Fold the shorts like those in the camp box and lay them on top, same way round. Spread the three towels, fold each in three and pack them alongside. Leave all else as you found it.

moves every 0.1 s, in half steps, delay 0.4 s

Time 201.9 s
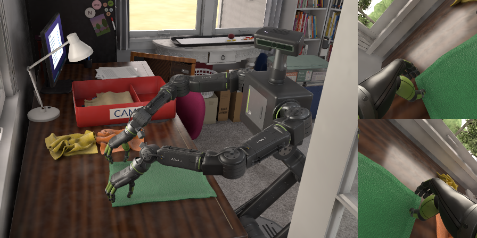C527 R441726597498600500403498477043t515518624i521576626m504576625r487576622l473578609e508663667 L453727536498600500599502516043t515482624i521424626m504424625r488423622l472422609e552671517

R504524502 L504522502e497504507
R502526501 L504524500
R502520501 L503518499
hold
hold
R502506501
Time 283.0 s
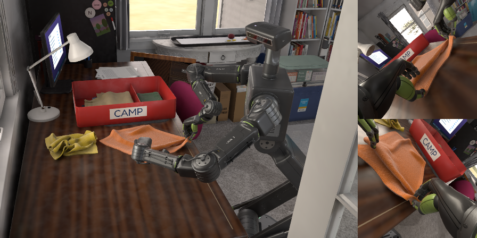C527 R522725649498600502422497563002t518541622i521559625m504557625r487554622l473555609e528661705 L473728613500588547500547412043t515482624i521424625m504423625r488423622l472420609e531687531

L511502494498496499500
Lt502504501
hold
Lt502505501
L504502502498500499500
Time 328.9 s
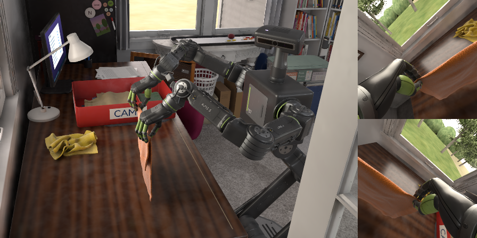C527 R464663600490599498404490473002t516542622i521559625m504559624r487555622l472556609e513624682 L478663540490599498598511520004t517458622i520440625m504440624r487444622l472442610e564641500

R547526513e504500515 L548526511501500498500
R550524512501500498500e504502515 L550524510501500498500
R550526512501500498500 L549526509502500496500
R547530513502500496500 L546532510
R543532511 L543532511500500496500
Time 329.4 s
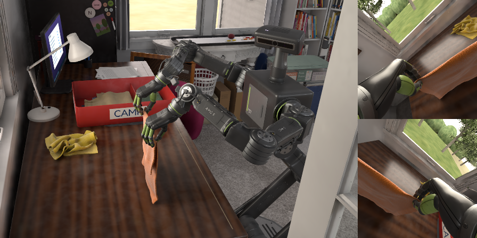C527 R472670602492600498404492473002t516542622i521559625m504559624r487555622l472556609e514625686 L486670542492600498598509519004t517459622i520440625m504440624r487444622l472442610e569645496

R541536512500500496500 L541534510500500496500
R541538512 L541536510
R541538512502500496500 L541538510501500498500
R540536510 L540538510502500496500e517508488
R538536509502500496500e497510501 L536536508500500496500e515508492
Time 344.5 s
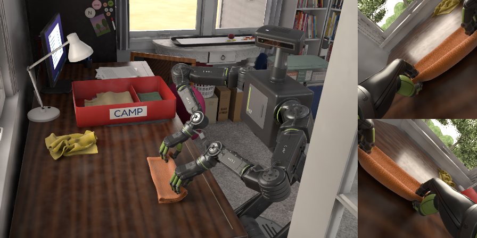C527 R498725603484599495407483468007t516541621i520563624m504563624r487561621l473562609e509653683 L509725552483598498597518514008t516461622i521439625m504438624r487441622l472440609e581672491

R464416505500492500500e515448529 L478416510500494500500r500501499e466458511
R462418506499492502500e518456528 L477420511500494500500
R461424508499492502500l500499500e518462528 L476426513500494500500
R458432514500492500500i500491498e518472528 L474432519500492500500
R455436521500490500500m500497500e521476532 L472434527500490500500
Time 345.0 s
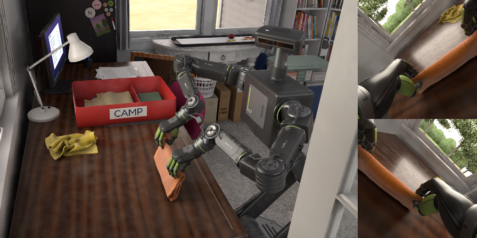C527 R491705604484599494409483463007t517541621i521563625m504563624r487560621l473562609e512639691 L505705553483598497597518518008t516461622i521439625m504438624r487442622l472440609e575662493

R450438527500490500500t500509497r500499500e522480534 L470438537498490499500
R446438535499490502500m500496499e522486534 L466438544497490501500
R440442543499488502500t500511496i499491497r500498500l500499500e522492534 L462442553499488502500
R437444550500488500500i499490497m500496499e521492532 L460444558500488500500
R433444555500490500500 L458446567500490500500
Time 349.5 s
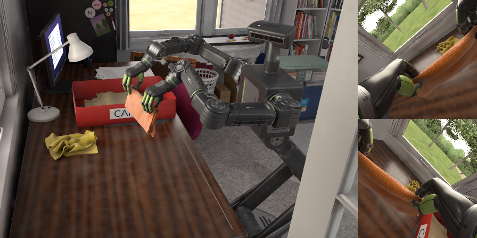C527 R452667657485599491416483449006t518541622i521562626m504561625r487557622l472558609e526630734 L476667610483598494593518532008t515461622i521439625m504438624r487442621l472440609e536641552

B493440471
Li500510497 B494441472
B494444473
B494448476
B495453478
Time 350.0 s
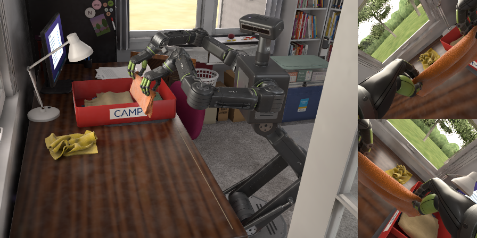C527 R452667705484598492411483458006t517541622i521562626m504561625r487557622l472558609e534630774 L471667656483598496596518523008t516461622i521439625m504438624r487442621l472440609e525641592

B496459481
B497466483
B497473487
Ll501501500 B498481491
B499490496
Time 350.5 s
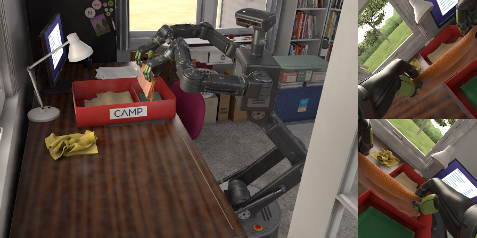C527 R458667753484598494407483467006t516541622i520562626m504561625r487557622l472558609e547630814 L472667702482598498598518512008t516461622i521439625m504438624r487442621l472440609e518641634

hold
hold
hold
hold
hold
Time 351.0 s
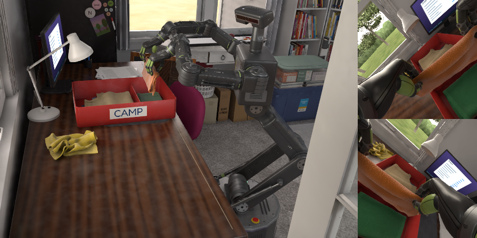C527 R461667769483598495406483471006t516541622i520562625m504561625r487557622l472558609e551630825 L473667718482598498598518509008t517461622i521439625m504438624r487442621l473441609e517641645

hold
hold
hold
L502498496
hold
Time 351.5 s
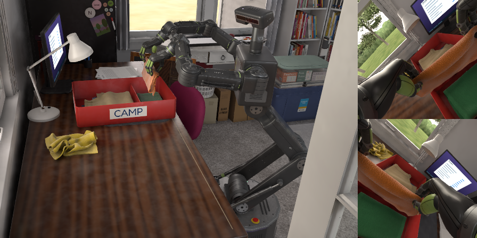C527 R461667768483598495406483471006t516541622i520562625m504561625r487557622l472558609e551630825 L473667717482598498598518509008t517461622i521439625m504438624r487442621l473441609e517641646

hold
hold
hold
hold
hold
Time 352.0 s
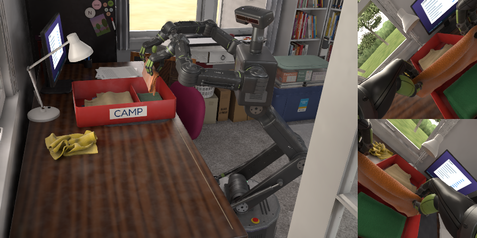C527 R461667768484598495406483470006t516541622i520562625m504561625r487557622l472558609e551630825 L473667717482598498598518509008t517461622i521439625m504438624r487442621l473441609e517641646

hold
hold
hold
hold
R488500512500498500500 L491500514500496500500
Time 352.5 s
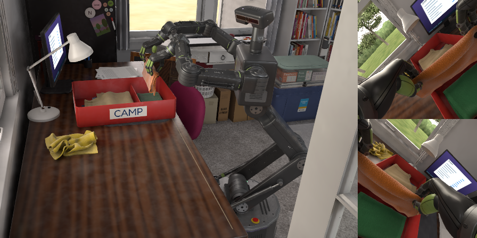C527 R461667768483598495406483471006t516541622i520562625m504561625r487557622l472558609e551630825 L473667717482598498598518509008t517461622i521439625m504438624r487442621l473441609e517641646

R469504528500496500500 L479506530500492500500
R453514540500492500500 L469514543500490500500
R450522541499490502500 L466522546500486500500
R465532528499492502500 L475532530500488500500
R484540510500496500500 L488540512502494501500
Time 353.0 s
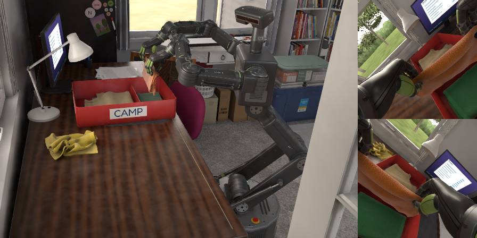C527 R460667769483598495406483470006t516541622i520562625m504561625r487557622l472558609e551631825 L472667718482598498598518510008t517461622i521439625m504438624r487442621l473441609e517641648

R497550497 L496552498502498501500
R501562494502500501500e494520499 L501564494e497534497
R499572497e496522500 L500572496e497536497
R501572498501500498500e493524497 L501572498501500498500e503538499
R501562498 L503562499e501534498
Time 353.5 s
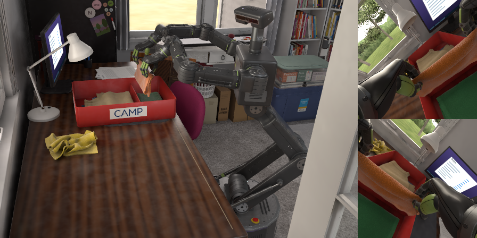C527 R450675778484599493408483464006t516541622i520562625m504561625r487557622l472558609e547636823 L464675728484599496597517519008t516461622i521439625m504438624r487442621l473441609e516644660

R503548499501500498500 L503548499502498496500
R509536500503500495500 L509536500503500495500r500501500
R515526500503500493500 L514528502502500492500t501488496
R521524503504500491500 L521524503502500490500m501504499
R524526505505500489500 L524524505503500488500
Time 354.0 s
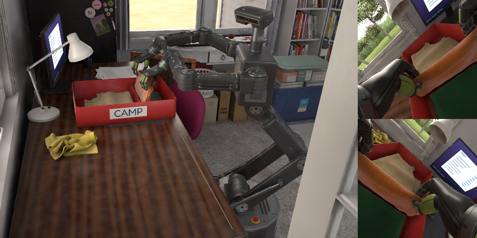C527 R449694777485599494408484463006t516541622i520562625m504561625r487557622l472558609e546642823 L464694727485599497597516520008t516461622i521439625m504438624r487442621l473441609e516654659

R530526507506500487500 L529526505503500488500
R532526508506500487500 L532526506502500486500r501501500
R532526506507500485500 L533526509503500484500i499510497
R532526506507500485500 L532526508503500484500m500504499
R530528507508500484500e495496496 L530528507503500484500r500501500l500501500
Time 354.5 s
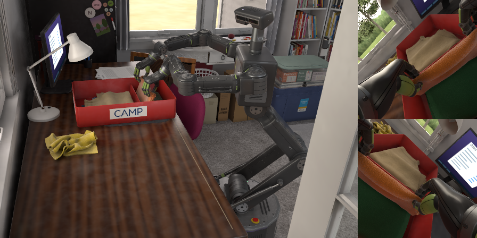C527 R454703779494600497407493463006t516540623i520562625m504561625r487557622l472558609e546645823 L469703728494600499598506520008t516462623i521439625m504439625r487442622l473441609e517660660

R530528507506500483500 L528528506503500484500t501487495
R526526506505500485500 L528528506503500484500
R528528506507500485500 L527528504503500484500r500501500
R526526506507500485500 L526528506505500485500
R524526505507500485500 L524526505505500485500t501486495
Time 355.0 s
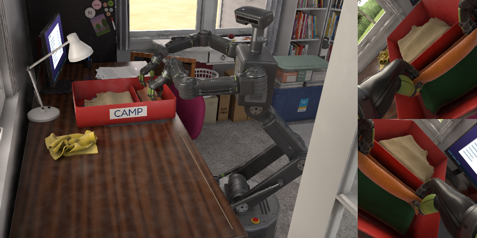C527 R462711781508600503407509463006t516540623i520561625m504561625r487557622l472558609e546645824 L477711731508600502598492520007t516462623i521440625m504439625r488443622l473442609e518665661

R519522502506500487500 L521520503503500488500e502508505
R513514500503500493500 L513514501502500492500m500504499
R509504500502500496500 L506506501i500510497r500501500
hold
Ll500501500
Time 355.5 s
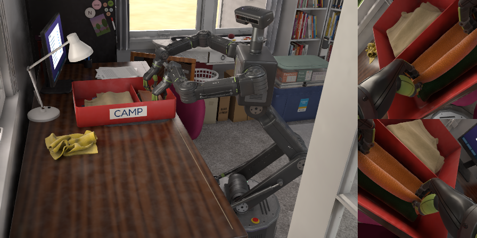C527 R469719784521597509410523464006t516539623i520561625m504560625r487557622l472558609e545646823 L484719733523597505595477520007t516462623i521440625m504439625r488444622l473442609e519670662

Lt501485495
hold
R501498498 Lr500501500
L502496496m500505498
Lt501485494i499511496r500502499l500501500
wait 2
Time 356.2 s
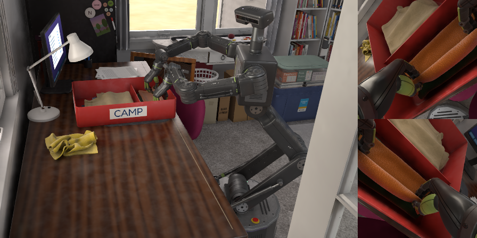C527 R471721784524597510410526464006t516539623i520561625m504560625r487557622l472558609e545647823 L486721734525597505595474520007t516462623i521441625m504440625r488444622l473443609e519670662

Lr500501500
Rt500512496i500492498m500497499l500501500 Lt501487495i500509497m500504499r500499500l500499500
Rt499502499i500497499m500501500r500504500l500505500 L502500496t500496499i500502499m500499500r500495500l499494500
R503500499t499487501i501508500m500510500r501509500l500511500 Lt499511501i500491500m500491500r500489500l500490500
Rt499482501i501512500m500513500r501513500l500515500 L503500497t499517501i500486500m500487500r500485500l500486500
Rt499483501m500510500r500509500l500510500 L504500500i500489500m500491500r500491500l500489500
R505496498t499488500i500508500m500506500r500510500l500509500 L504498500t500512500i500492500m500493500r500490500l500489500
R505492498t500495500i500503500 L504492500t500505500
R504484500 L505482498t500502500l500495500
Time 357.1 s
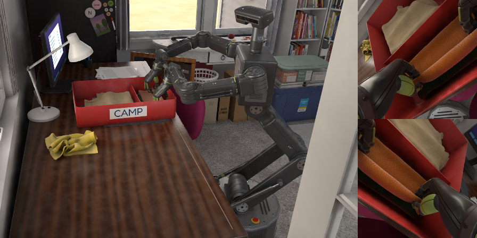C527 R471721784524597510410526464011t516536623i521562625m504563625r487560622l472563609e545647823 L486721733525597505595474520011t516464624i521438625m504437625r487440622l472439609e519670661

R504474500 L505474498
R505464498t500501500 L503466499
R503454497499500502500 L503456499
R503442497497500505500 L504444500500500504500
R503428499497500512500t500498500i500503500m500503500r500503500l500503500e520474514 L503430497497500512500t500502500i500498500m500497500r500497500l500498500
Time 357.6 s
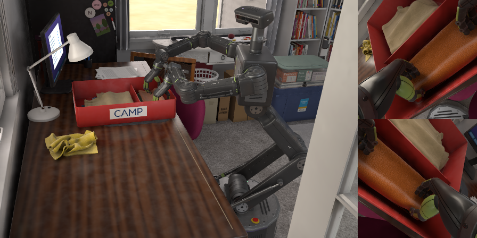C527 R471720784524597510410526464041t515519624i521574625m504574625r488574622l472576609e545646823 L486720734525597505595474520040t515481624i521426625m504426625r487426622l472424609e519670662

R503418499494500517500e529472518 L503418497496500518500e493446506
R501416498491500520500t500495500i500505500m500505500r500505500l500505500 L499414497496500522500t500505500i500496500m500496500r500495500l500495500e493438501
R495420496491500520500 L495422496494500522500m500497500e495426502
R489432495493500519500 L490432493495500520500e498430499
R487442494494500517500 L488444492496500518500t500501500i500499500e501448498
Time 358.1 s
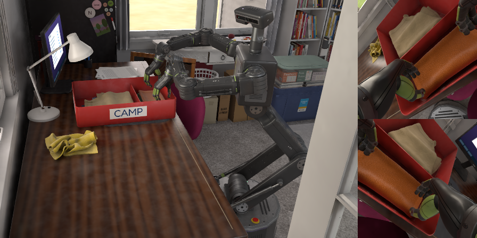C527 R471707784520598508409521464040t515519624i521575625m504575625r488575622l472577609e549642826 L486707734521598505596478520041t515481624i521425625m504425625r487425622l472423609e517664662

R492460494495500511500 L492462494497500512500e502472501
R497482497 L497482497e501492503
hold
hold
L503498499
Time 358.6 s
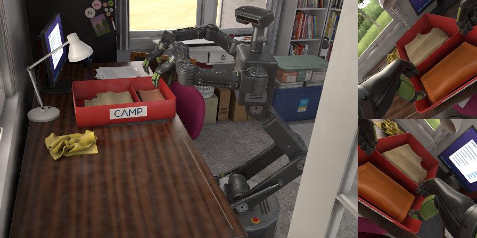C527 R469688783502600501407502463050t515514624i521579625m504580625r488580622l472582609e556637830 L484688733502600500598498521050t515486624i521421625m504421625r487420622l472418609e516647661

hold
R503496497
hold
R502496496
R502496496
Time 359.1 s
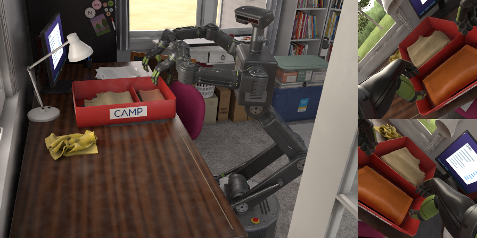C527 R468686783500600500407500463050t515514624i521579625m504580625r488580622l472582609e556637830 L483686733500600500598500521050t515486624i521421625m504421625r487420622l472418609e516645662

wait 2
B500503499
B500511496
B499524492
B499536487
L503496488 B499547484
B499555481
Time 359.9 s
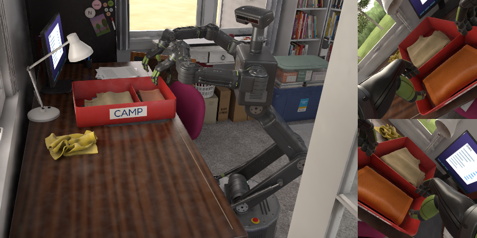C527 R468686783500600499407500464050t515514624i521579625m504580625r488580622l472582609e556637828 L483686732500600499598500520050t515486624i521421625m504421625r487420622l472418609e516645660

B499561479
B499563478
B499564478
B499562478
B499558479
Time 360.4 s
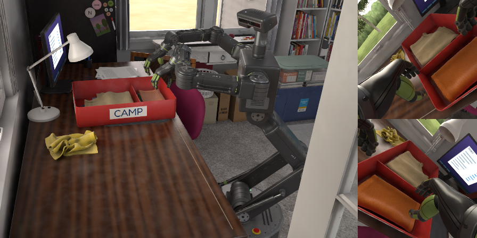C527 R472685766500600500405500468050t515514624i521579625m504580625r488580622l472582609e561637811 L484685715500600500599500515050t515486624i521421625m504421625r487420622l472418609e514645645

B499551482
B499542486
B499531489
B500519493
B500508497
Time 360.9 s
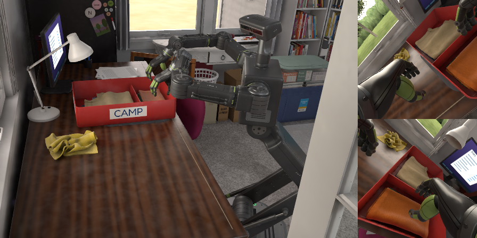C527 R476685744500600500403500476050t515514624i521579625m504580625r488580622l472582609e569637781 L484686692500600500600500507050t515486624i521421625m504421625r487420622l472418609e508645620

L502498505500500500500
L503498503
hold
hold
hold
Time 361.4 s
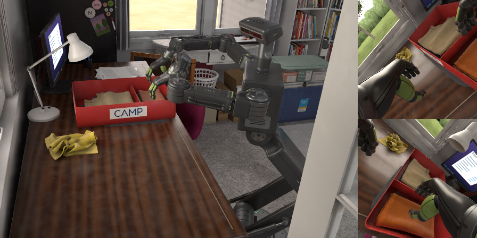C527 R477686736500600500402500479050t515514624i521579625m504580625r488580622l472582609e572637768 L483686684500600500600500504050t515486624i521421625m504421625r487420622l472418609e505645609

hold
hold
hold
L487498481501500503500
L470498460500500504500
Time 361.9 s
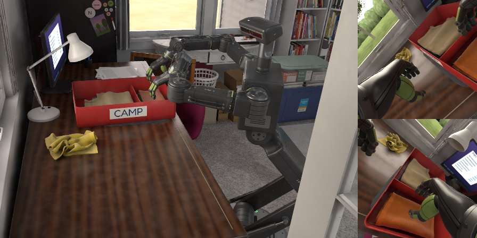C527 R477686736500600500402500479050t515514624i521579625m504580625r488580622l472582609e572637768 L484686684500600500600500504050t515486624i521421625m504421625r487420622l472418609e505645609

L451502435499502506500
L439504423500502509500
L433508420500502509500
L434510423500502509500e496506428
L434512428499502511500e501504432
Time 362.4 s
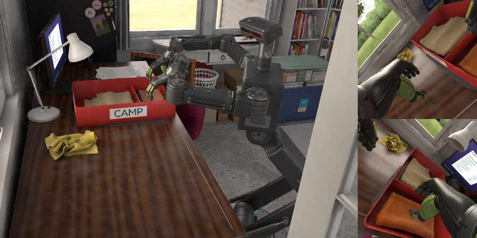C527 R477686736500600500402500479050t515514624i521579625m504580625r488580622l472582609e572637768 L477686677497600500600503503050t515486624i521421625m504421625r487420622l472418609e503646601

Re498502499 L434514429499500511500e503508437
L436516435500500509500e505518443
L434514438501502512500e506512450
L433524440499502511500e505514456
L432520446499502511500
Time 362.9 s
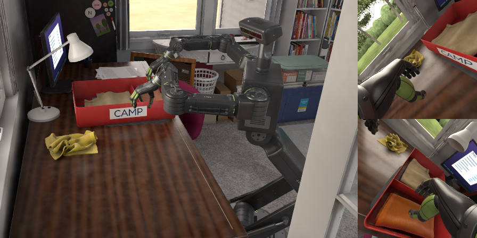C527 R477686736500600500402500479050t515514624i521579625m504580625r488580622l472582609e572637768 L461689659489599500599511502050t515486624i521421625m504421625r487420622l472418609e502647585

L432520451501502512500
L432524453501502512500
L429528454500502513500
L424534454502502514500
L425540456502504514500
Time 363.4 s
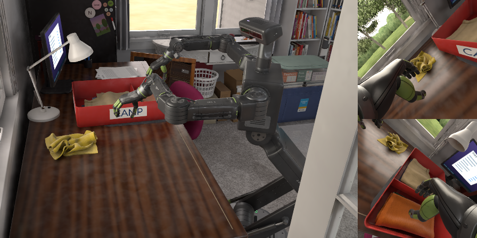C527 R477686736500600500402500479050t515514624i521579625m504580625r488580622l472582609e572637768 L440695642479598500598521500050t515486624i521421625m504421625r487420622l472418609e504652571

L428542460500504513500e503526503
L435544465500502515500e501524512
L443544471501502516500
L455542479502502514500
L464540483501502512500
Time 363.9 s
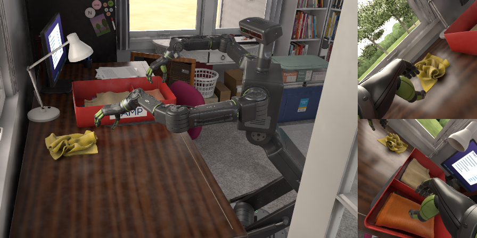C527 R477686736500600500402500479050t515514624i521579625m504580625r488580622l472582609e572637768 L419705630468595501595532497050t515486624i521421625m504421625r487420622l472418609e505659568

L475540488500502509500
L480538491
L487532494500500504500
L495522497
L499510497
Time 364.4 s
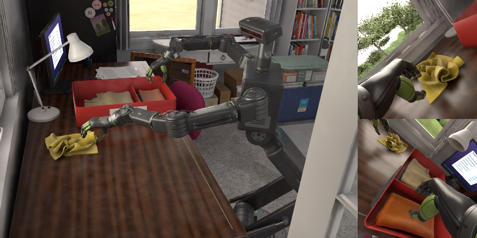C527 R477686736500600500402500479050t515514624i521579625m504580625r488580622l472582609e572637768 L406717625458591502591542495050t515486624i521421625m504421625r487420622l472418609e505667573

hold
L503498499502500501500
L503498499
hold
L503498499
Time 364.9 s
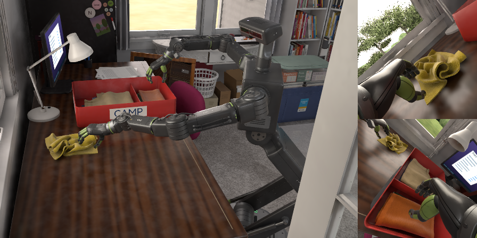C527 R477686736500600500402500479050t515514624i521579625m504580625r488580622l472582609e572637768 L404722624456590502590544495050t515486624i521421625m504421625r487420622l472418609e506670575

L503508499
L503520497
L503526497
L503522497
L503514499
hold
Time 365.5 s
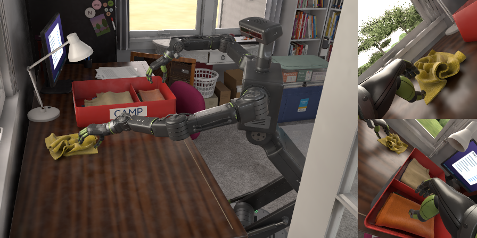C527 R477686736500600500402500479050t515514624i521579625m504580625r488580622l472582609e572637768 L404724624456590502590544495050t515486624i521421625m504421625r487420622l472418609e506672576

hold
Lt501501500
L503502497
L512502499e501498494
L522500501500504500500t501502500e501496483
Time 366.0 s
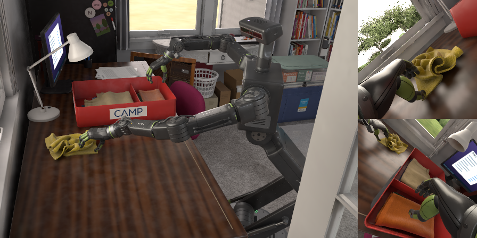C527 R477686736500600500402500479050t515514624i521579625m504580625r488580622l472582609e572637768 L405728624456590503590544495049t514485624i521421625m504421625r487420622l472418609e506674577

L533500504500506500500e508498468
L546500506500508500500t501504500e509502462
L557500506500510500500t501504500e513502453
L565500508500512500500t501505501e513502453
L571502509500514500500t500505501e516502452
L573502510500514500500e517502455
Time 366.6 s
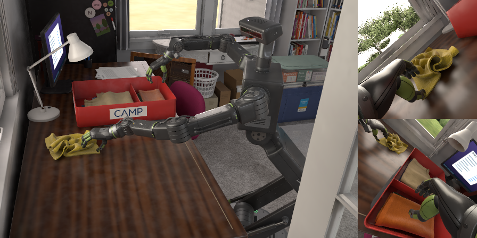C527 R477686736500600500402500479050t515514624i521579625m504580625r488580622l472582609e572637768 L408728625456590503590544493048t515484624i521421625m504421625r487420622l472418609e507673573

L571502509500514500500e517502459
L570502511500514500500t500505500e517502464
L570502511501514498500
L572504511501512498500t500506500
L571504509500512500500
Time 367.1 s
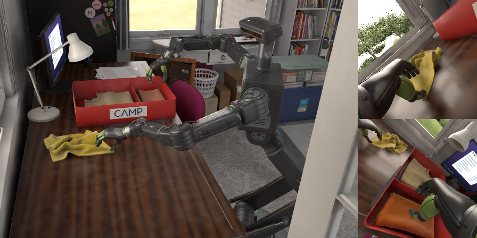C527 R477686736500600500402500479050t515514624i521579625m504580625r488580622l472582609e572637768 L425728628456590508588544483049t515485625i521421625m504421625r487420622l472418609e511673560

L571502509500514500500
L571504509498514499500e514498474
L573504510499514497500e513496477
L573504510501516498500t501506500e515500476
L571504509500516500500
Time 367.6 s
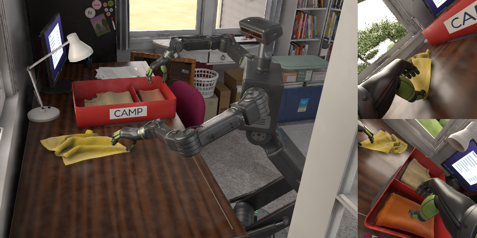C527 R477686736500600500402500479050t515514624i521579625m504580625r488580622l472582609e572637768 L445728631458589514585545472049t515485624i521421625m504421625r487420622l472418609e517675549

L571504509500516500500t501507500
L573504510500516500500
L571504509501516498500t502507501
L571504509501516498500e514500484
L573504510500516500500
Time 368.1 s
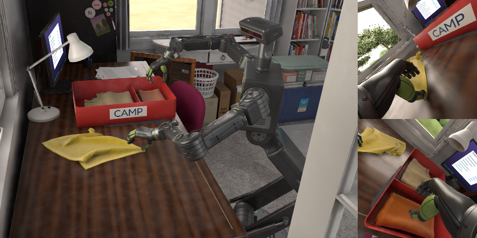C527 R477686736500600500402500479050t515514624i521579625m504580625r488580622l472582609e572637768 L462728634460590519581544462049t514485624i521421625m504421625r487420622l472418609e520674544

L573504510500516500500
L573506510498516499500
L571506509499516497500
L563506507501514498500
L553506505500512500500e507504494
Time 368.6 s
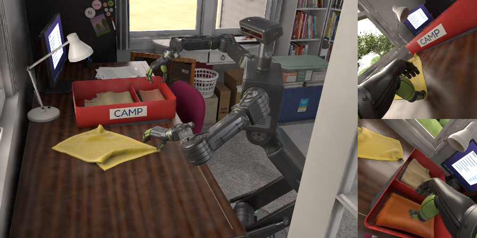C527 R477686736500600500402500479050t515514624i521579625m504580625r488580622l472582609e572637768 L482727638463589525574545449050t514486625i521421625m504421625r487420622l472418609e525676539

L540506503500510500500
L528506502t503508500
L517506501501504498500
hold
Lt503509500
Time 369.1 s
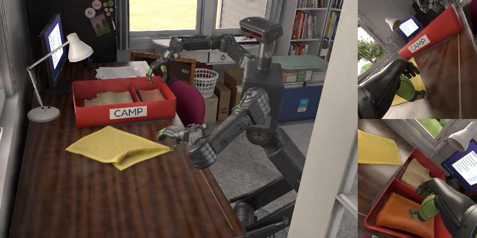C527 R477686736500600500402500479050t515514624i521579625m504580625r488580622l472582609e572637768 L498728640467590529567544440049t514485625i521421625m504421625r487420622l472418609e527677537

hold
L503504499t504509500
L503496497
L503488497
L499478497500498500500
L494470493500494500500
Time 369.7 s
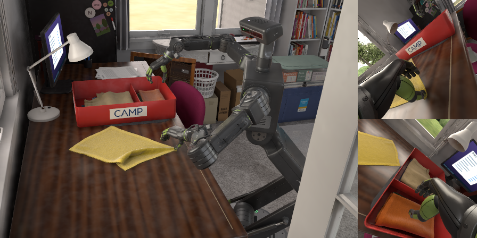C527 R477686736500600500402500479050t515514624i521579625m504580625r488580622l472582609e572637768 L500728640468590530566544439049t515485624i521421625m504421625r487420622l472418609e527677536

L481466480499488502500t498496500
L465466466499482502500t497493500
L449468452500480500500
L435468441502480501500e517460468
L426474432502480501500
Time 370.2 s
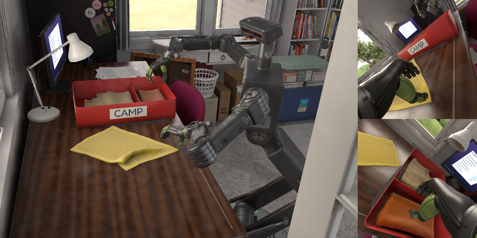C527 R477686736500600500402500479050t515514624i521579625m504580625r488580622l472582609e572637768 L499723639467590529568544440057t518493624i521421625m504421625r487420622l472418609e527675536

L423478429500480500500
L425484434500480500500t500499500
L430492441500480500500
L431500444500480500500
L428506442500482500500e502490496
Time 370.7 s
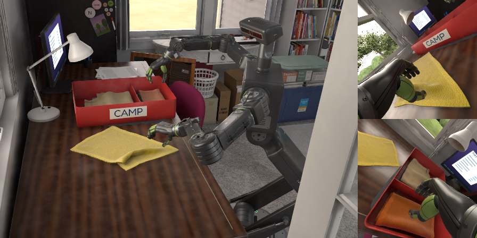C527 R477686736500600500402500479050t515514624i521579625m504580625r488580622l472582609e572637768 L480715622462590522578544455051t515487624i521421625m504421625r487420622l472418609e532665527

L426512441499482502500e497494501
L428516442499482502500e493500506
L433518449500482500500
L440520454500482500500
L452518465499482502500
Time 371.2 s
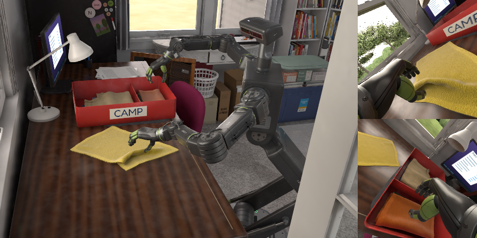C527 R477686736500600500402500479050t515514624i521579625m504580625r488580622l472582609e572637768 L460716606459590515585544470050t515486624i521421625m504421625r487420622l472418609e534663526

L467520476499484502500
L484520488500488500500
L493518497
L498520499
L501520498
